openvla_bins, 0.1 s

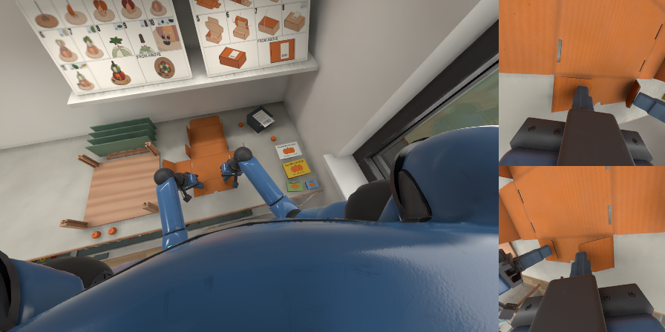R -121 58 836, -43 44 79, 88 0 48, 0. L -247 101 853, 39 25 89, 88 -39 -27, 0. Base. Camera 830, 0 -45 -89

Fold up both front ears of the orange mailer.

128 128 128 128 128 128 0 128 124 120 128 128 128 0 128 128 128
